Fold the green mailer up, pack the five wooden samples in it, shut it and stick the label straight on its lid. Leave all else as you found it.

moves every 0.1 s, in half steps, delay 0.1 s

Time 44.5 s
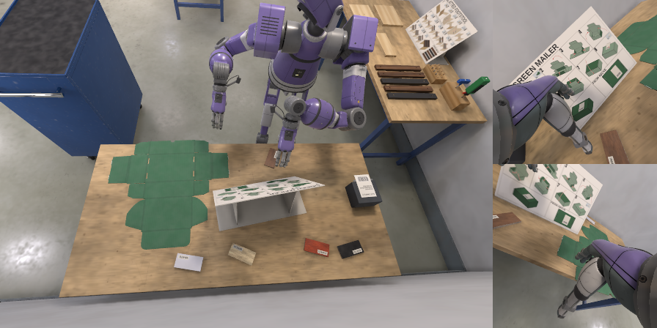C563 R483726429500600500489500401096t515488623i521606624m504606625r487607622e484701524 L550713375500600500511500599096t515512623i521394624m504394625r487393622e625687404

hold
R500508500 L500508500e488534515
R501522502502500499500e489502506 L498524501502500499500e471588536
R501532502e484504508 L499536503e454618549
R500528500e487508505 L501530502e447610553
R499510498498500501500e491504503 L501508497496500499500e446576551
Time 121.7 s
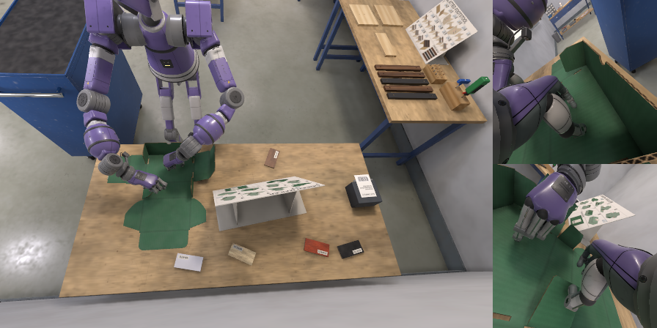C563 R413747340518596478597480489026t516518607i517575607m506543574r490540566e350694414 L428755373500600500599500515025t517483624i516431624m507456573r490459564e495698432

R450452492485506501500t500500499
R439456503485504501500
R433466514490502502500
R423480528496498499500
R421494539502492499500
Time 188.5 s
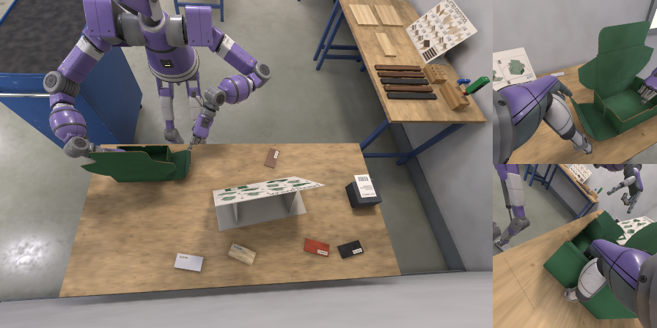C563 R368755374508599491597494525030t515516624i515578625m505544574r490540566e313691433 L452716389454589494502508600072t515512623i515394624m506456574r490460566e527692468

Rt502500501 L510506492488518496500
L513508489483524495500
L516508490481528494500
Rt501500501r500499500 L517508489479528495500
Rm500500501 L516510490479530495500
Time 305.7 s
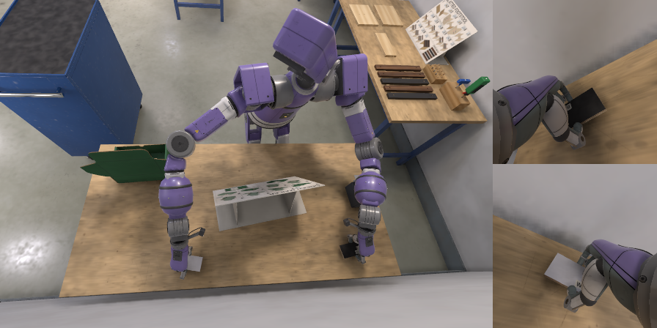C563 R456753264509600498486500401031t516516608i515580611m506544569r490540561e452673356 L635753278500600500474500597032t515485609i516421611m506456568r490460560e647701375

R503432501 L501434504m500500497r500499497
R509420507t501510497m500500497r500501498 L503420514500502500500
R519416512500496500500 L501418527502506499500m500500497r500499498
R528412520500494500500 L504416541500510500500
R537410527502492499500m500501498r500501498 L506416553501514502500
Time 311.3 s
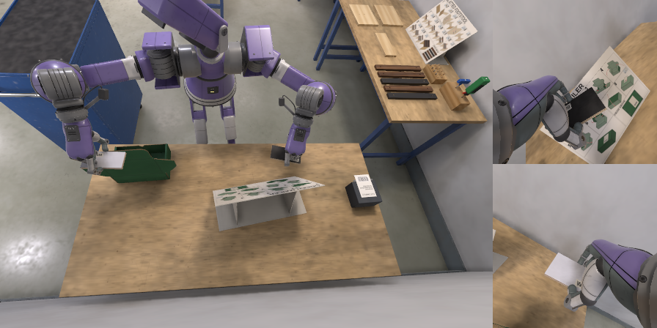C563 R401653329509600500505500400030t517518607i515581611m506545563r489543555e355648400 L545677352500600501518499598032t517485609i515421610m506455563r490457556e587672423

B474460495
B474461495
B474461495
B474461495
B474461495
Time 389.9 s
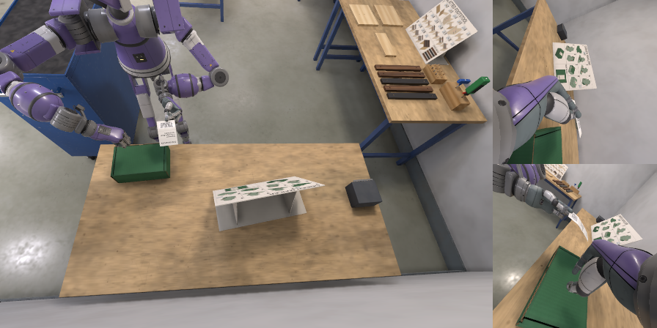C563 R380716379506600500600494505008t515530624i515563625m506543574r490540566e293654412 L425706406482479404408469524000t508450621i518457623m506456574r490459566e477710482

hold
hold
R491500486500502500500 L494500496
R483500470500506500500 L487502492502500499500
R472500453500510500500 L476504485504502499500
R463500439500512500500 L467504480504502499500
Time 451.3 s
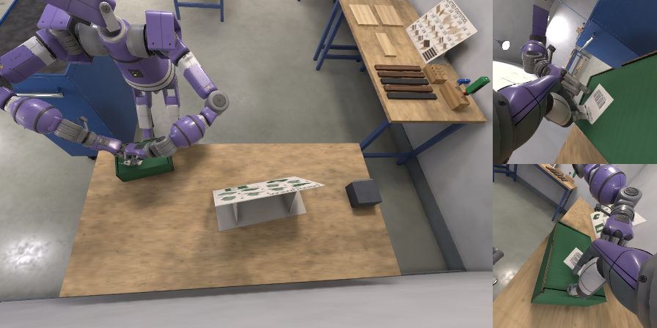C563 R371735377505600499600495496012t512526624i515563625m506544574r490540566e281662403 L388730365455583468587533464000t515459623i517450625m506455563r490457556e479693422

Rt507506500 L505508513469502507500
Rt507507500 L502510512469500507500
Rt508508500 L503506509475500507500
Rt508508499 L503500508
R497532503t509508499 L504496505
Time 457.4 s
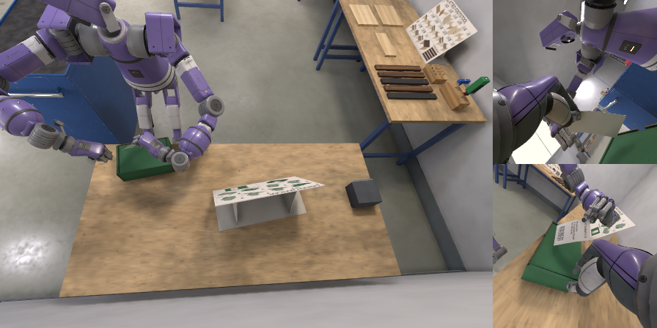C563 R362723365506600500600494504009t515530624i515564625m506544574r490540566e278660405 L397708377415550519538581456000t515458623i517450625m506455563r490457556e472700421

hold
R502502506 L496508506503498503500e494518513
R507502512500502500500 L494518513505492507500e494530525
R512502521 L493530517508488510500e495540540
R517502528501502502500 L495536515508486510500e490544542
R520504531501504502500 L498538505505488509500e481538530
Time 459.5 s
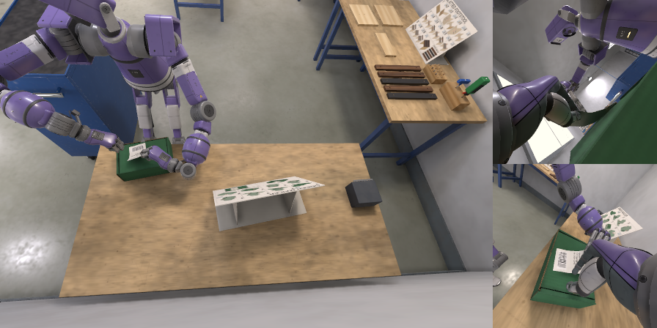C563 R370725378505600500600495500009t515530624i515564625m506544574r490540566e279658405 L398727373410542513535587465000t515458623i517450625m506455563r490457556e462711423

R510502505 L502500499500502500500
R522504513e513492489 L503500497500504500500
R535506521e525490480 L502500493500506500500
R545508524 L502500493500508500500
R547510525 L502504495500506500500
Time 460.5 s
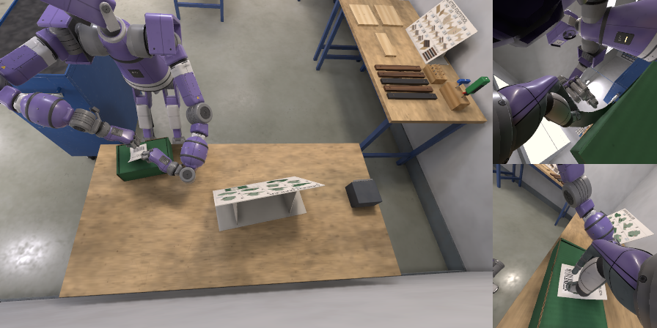C563 R385729386505600500600495500009t515530624i515564625m506544574r490540566e290658396 L399728371411542518533587464000t515458623i517450625m506455563r490457556e458709418

R507516502e511502494
R503514501500500500500
R500512500
R499510498
hold
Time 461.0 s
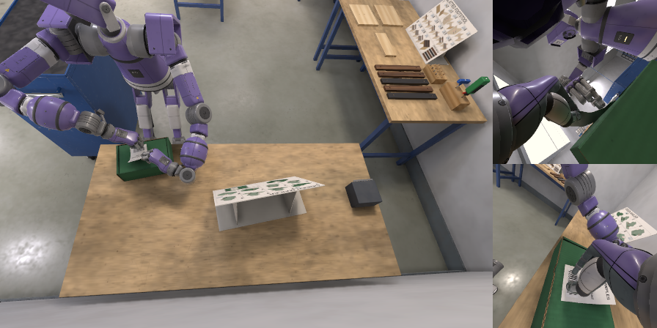C563 R387733387505600500600495500009t515530624i515564625m506544574r490540566e292660395 L399728371411542518533587464000t515458623i517450625m506455563r490457556e458709418

hold
hold
R500504500 L500502500
R500508500
R500510500 L500502500
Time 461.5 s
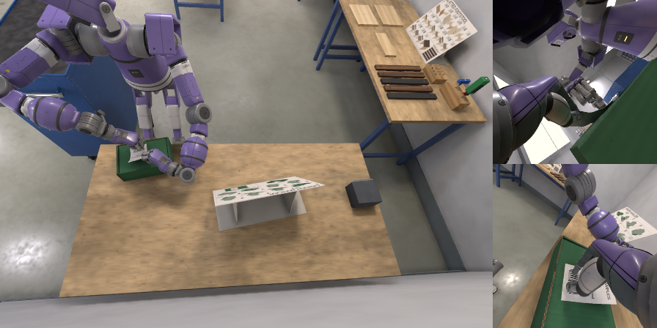C563 R387734386505600500600495500009t515530624i515564625m506544574r490540566e292660395 L399729371411542518533587464000t515458623i517450625m506455563r490457556e457709418

R498508501 L501502502
R498508501
R500512500
hold
Rt499500501
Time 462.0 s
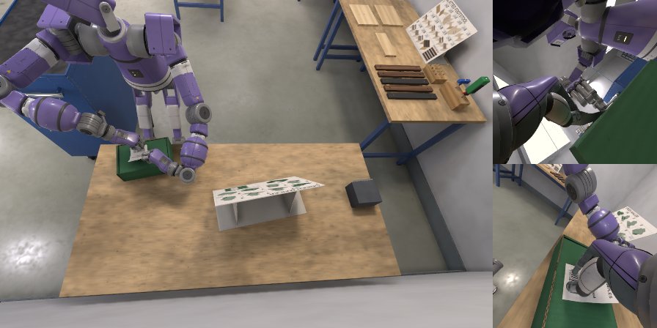C563 R387735386505600500600495500009t516530624i515564625m506544574r490540566e293661395 L399729371411542518533587463000t515458623i517450625m506455563r490457556e457709418

hold
hold
Lt505482493i503516493
Lt501500500i500501500
Lt500501500i500499500
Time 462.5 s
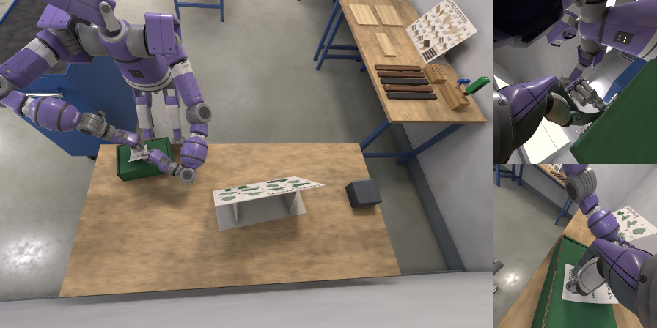C563 R387735386505600500600495500009t516530625i515564625m506544574r490540566e293661395 L399729371411542518533587463000t515458623i517450625m506455563r490457556e457709418

Rt498500500 Lt501501500i500498500
Lt501501500i500498500
Lt501502500i500497500
Rt498499500 Lt501510500i499490500m500501504r500501504
Lt500511500r500503506
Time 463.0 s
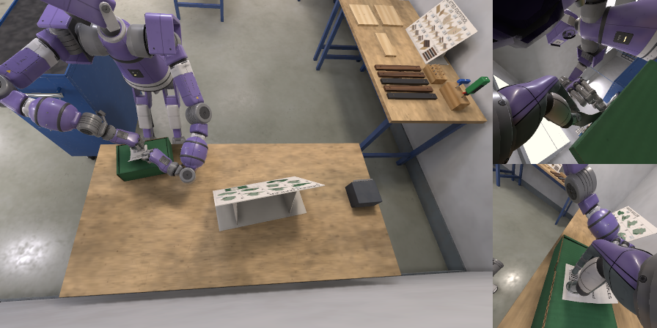C563 R387735386505600500600495500009t515530625i515564625m506544574r490540566e293661395 L399729371411542518533587463000t515461624i517447625m506455563r490457556e457709418

Lt501511500m500501507r500502508
Lt501507500i499497500m500500505
Lm500499504r500500504
Lm500500502
Lt502499501m500500502
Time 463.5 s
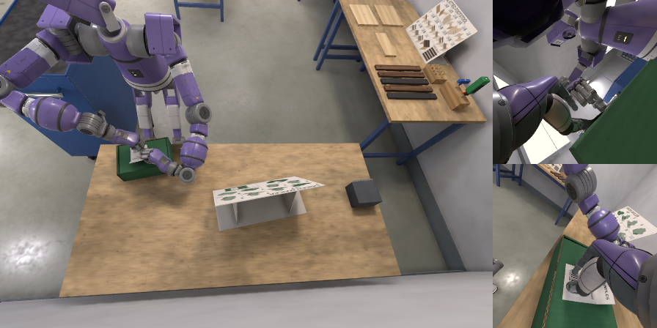C563 R387735386505600500600495500009t515530624i515564625m506544574r490540566e293661395 L399729371411542518533587463014t514475624i515437625m507456570r490460564e457709418

Lt502498501m500500502
Lt502497501
R498512501 Lt501497500m500500502
Lt500497500
L504500499t500497499m500501501
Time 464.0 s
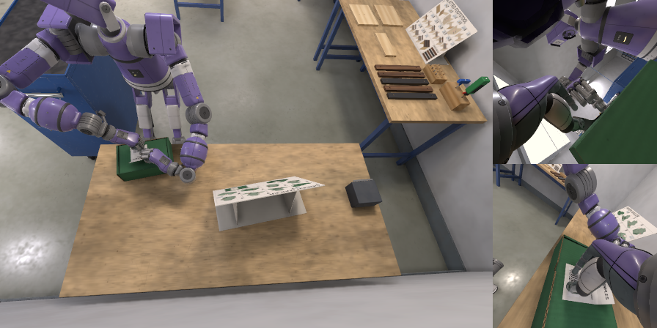C563 R387735386505600500600495500009t515530624i515564625m506544574r490540566e293661395 L399729371411542518533587463012t516473625i515437625m507456573r490460566e457709418

L511500496
L522498496t500497499
L530496495
Rt500495501i500499500 L537492497t500496499
Rt501495501 L542486500t499495499
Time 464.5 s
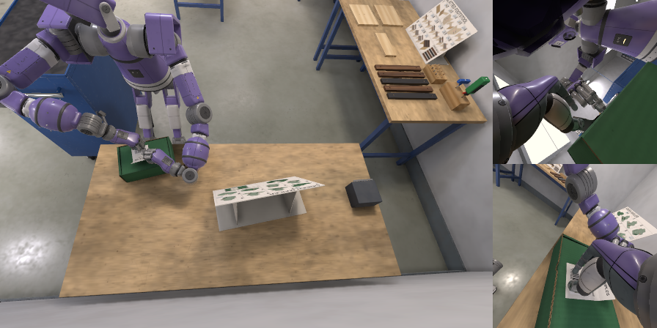C563 R388735386506600500600494500007t513533624i515566626m506544574r490540566e293661395 L403729371411542518533587464012t516473625i515437625m507457574r490460566e458708418

Ri501496499 L544478505t499494499
Rt502497501i501496499 L547468513500498500500t498493499e546488522
Rt502497501i501495499 L544468516502492495500t498492498
L532478518505484490500t498491498
Rt502498500i500498500 L519488518508478487500t499493498
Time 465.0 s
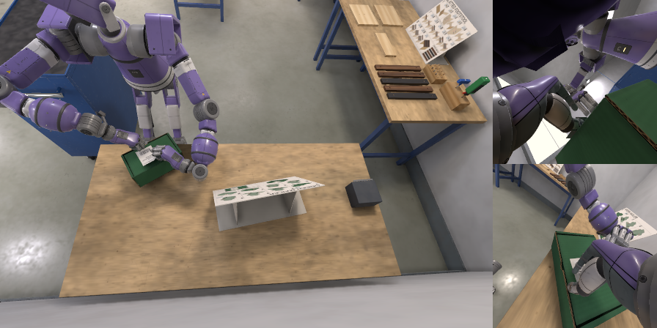C563 R387735386506600500600494500010t513529625i516564625m506544574r490540566e292661395 L413724373411543516536587465011t515472625i515437625m507457574r490460566e468706423

Rt500502499i500499500 L507496521511474483500
L503498520513470483500e546502573
Rt500502500 L503498520511470483500t502500500e541500572
Ri500499500 L505500519511470483500t503501500
L505500519511470483500
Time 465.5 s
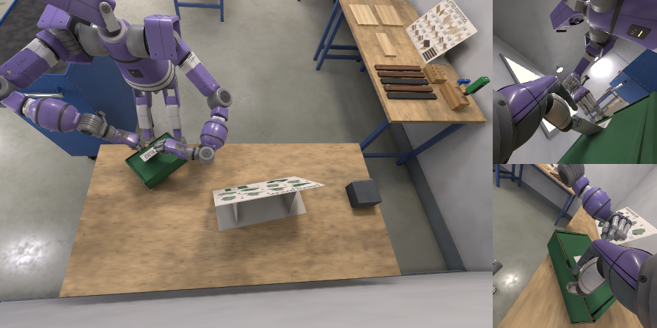C563 R387736387506600500600494500009t515529624i515563625m506544574r490540566e292662395 L416723378417556499556582484005t513467623i515437625m507457574r490460566e482706441

L502498518513470483500t504502500
L502498518512470481500
L503500520510472481500t504503501
L501500521511472483500t503503501
L500500519511470483500t503503501
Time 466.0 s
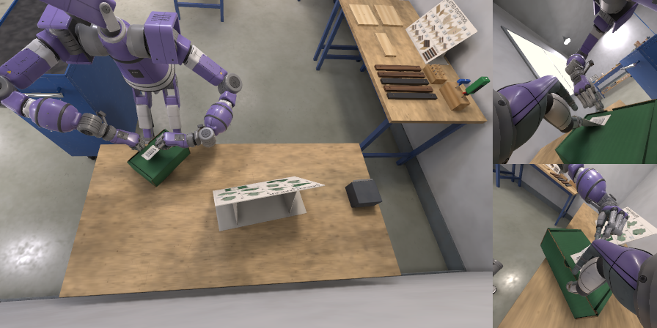C563 R387736387506600500600494500009t515530625i515564625m506544574r490540566e292662395 L417723382431571484570571510007t515468623i515437625m507457574r490460566e493697456

Ri499500501 L502500516510470481500
L502508516509474484500t502502501
L500518511507482491500t499499500
L499528504504490494500t498498500
L500532500
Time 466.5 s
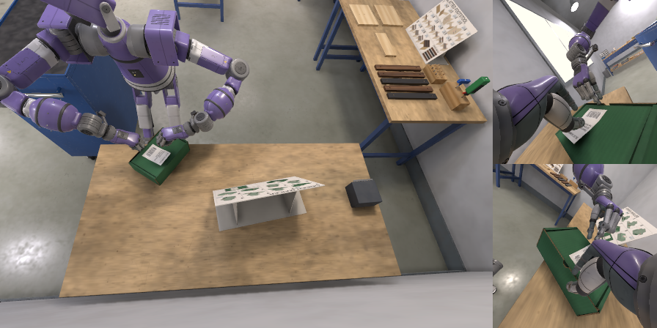C563 R387736387506600500600494500009t515530625i515563626m506544574r490540566e292662395 L418725386446581476574559533009t517471625i515437625m507457574r490460566e500684464

L500532500e494516500
Ri500501500 L498526501e494514500
Ri500501499 L500520500e496510499
L500516500
L500510500
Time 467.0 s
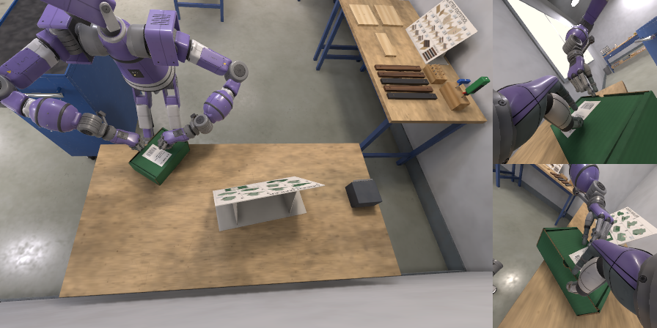C563 R387736387506600500600494500009t515530625i515564626m506544574r490540566e292662395 L418732386448582476574557534008t516469625i515437625m507457574r490460566e499688464

Ri499500500
hold
Lt499503501
Lt499504501
R499500498 L499500498
R499494498 L499494498t499505501
R503484497 L501488502t499505501
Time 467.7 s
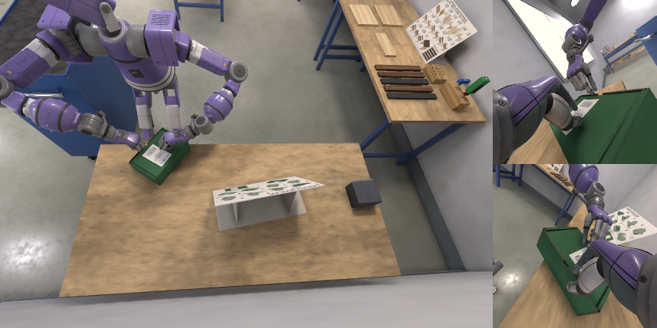C563 R387736387505600500600495500010t515530625i515564625m506544574r490540566e292662395 L418733386448582476574557534006t515467624i515437625m507457574r490460566e499688464

R511476494500496500500 L508484510
R525480487500490500500 L517488524t500499500
R543490478501482502500i500500501 L527492535
R552500473501480502500 L532498542e511468541
R545506477500484500500 L533502543e504478547
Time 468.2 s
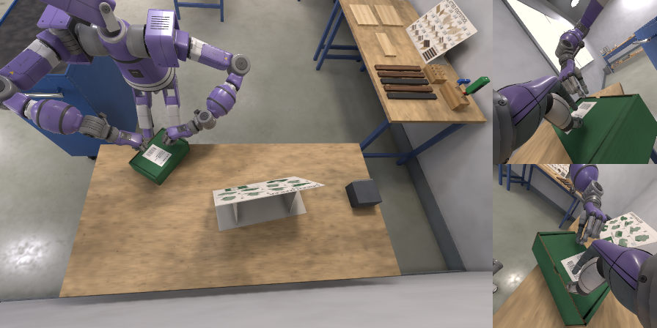C563 R394731383504600501599495510010t515530625i515564626m506544574r490540566e298660392 L423730392448582476575557534008t515470625i515437625m507457574r490460566e501682468

R529510485499488498500 L526506537e498492541
R512518493i500500499 L518512525e494504532
R503520497 L510518511e492518518
R500516500 L504522505
R500512500 L501520502
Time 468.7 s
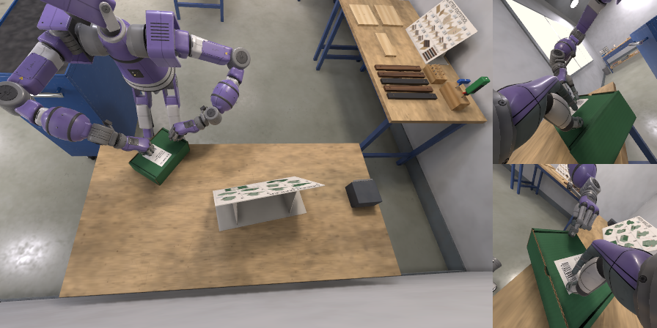C563 R399735380505600501598495517009t515529625i515564625m506544574r490540566e306665390 L428733399448582476574558534007t515468625i515437625m507457574r490460566e501680478

L500518500e491522505
L499516498t500506501
Lt500509502
Lt500512503
Lt499514503
Lt499515504
R499510496 L497510497t499517504
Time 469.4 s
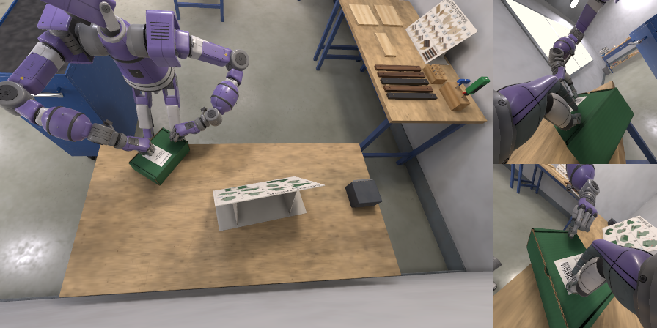C563 R399735380505600501599495517010t515529624i515564625m506544574r490540566e306665389 L429734399448582476574558534000t516461622i515437625m507457574r490460566e499684479

R498510490t500501500 L498510490t499518504
R501510478 L499512479t499519504
R500510466t498501499 L500512466t497520504
R501510457t495500500 L501514457t494520503
R502510453t494498500e514512497 L502514448t490521503
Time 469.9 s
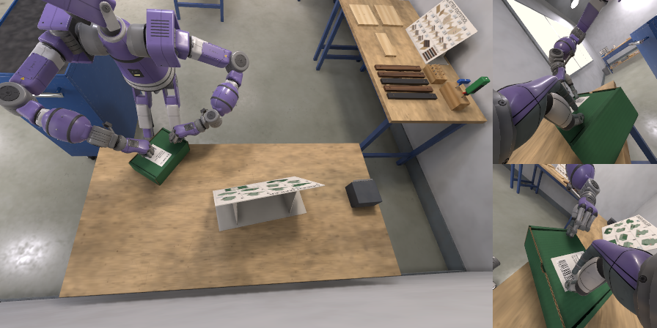C563 R399735376505600501599495517007t519532624i515564625m506544574r490540566e307666389 L428734396447582477574558534002t522464623i515437625m507457574r490460566e499685476

R502510448t497500500i500498500r500500499e518510496 L504514447t487522503
R502510446t499505499i501493499m500500497r500500497 L506514447t485523503
R501510449t499510497i501489497 L506514447t483524503
R500510453t497494502i499504501m500500501r500500501 L505514449t482525502
R500508460t496489503i498509502m500500502 L504516458t482526502
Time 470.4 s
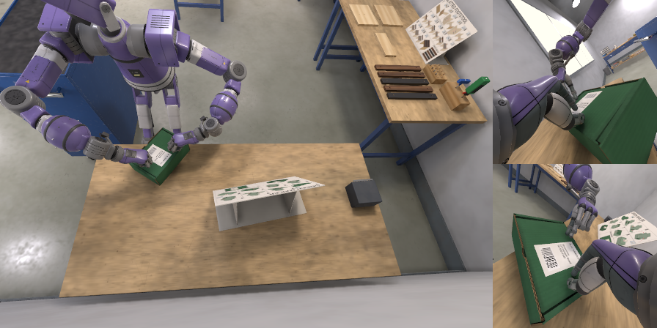C563 R400735364505600501598495517000t518538622i516556624m506544572r490540564e311669388 L429734384447582477574558534002t521464623i515437625m507457574r490460566e497692467

R502508470t496486504i498512503 L504516469t482526502
R500510481t496487503i499509502 L503518478t483527501
Rt495487502i499507501 Lt487527501
Rt494487502 Lt492528501
Rt494486502 Lt494528502
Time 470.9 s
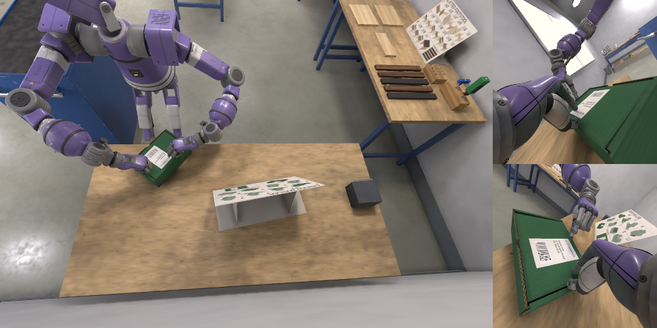C563 R401735359506600501598494516006t517534624i515566626m506544574r490540566e314671388 L429733377447582476574558534004t509466623i515437625m507457574r490460566e495695462

Ri500501500 Lt497529502
R495508493t495486502i500499500 L502514495t499529502
R495500493t495485502i500498500 L503504497t500530502
R495486493t494485502i500496500 L503490503t501530502e509482501
R495470493t494484501 L505478513t502527502e516470509
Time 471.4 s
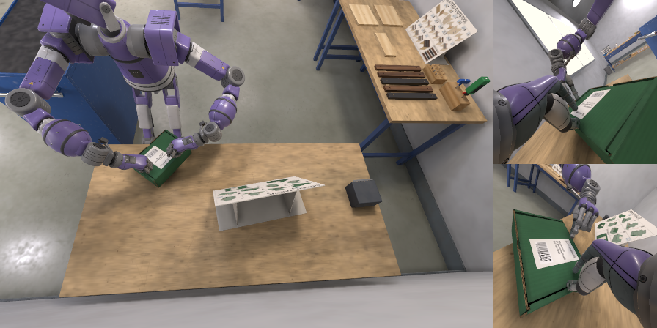C563 R401735359505600501598495517008t516532624i515567626m506544574r490540566e314671388 L429732377447582476574558534007t509469623i515437625m507457574r490460566e495695462

R497466499t498497500 L510480533t503520501e518464525
R500474500t503508499 L517492560t505502501e520454548
R500482500t504510499 L519498576t505491501e520446561
Rt503507499 L515504576t504485500e507470566
L514504574t502483499e489502581
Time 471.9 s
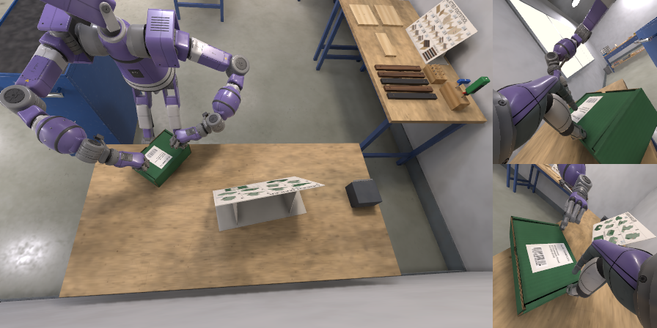C563 R400728358505600501599495516013t514526625i515564626m506544574r490540566e313667388 L433728388448582476574557534027t513489626i515437625m507457574r490460566e500683472

Rt501502500 L519504582t501486498e475514596
L521508582t500491498e469512592
L514522569t500495499e472510570
L504538547e479512542
L496554523e485522512
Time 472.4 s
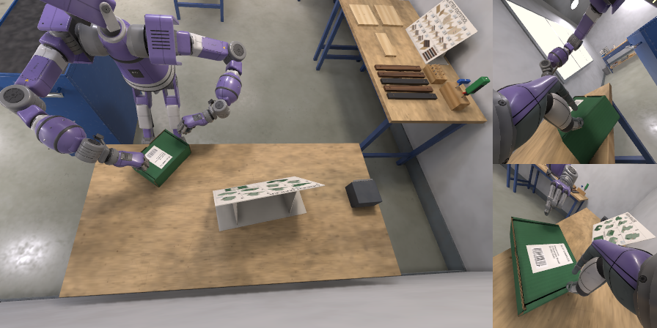C563 R400727358505600501599495516009t515530624i515564626m506544574r490540566e313666388 L437731409448582475574558534008t515470624i515437625m507457574r490460566e495685495

L488560509e490526495
L486550497e494526483
L485536488e497522480
L484522480e500518477
R500500500 L483510472e502516471
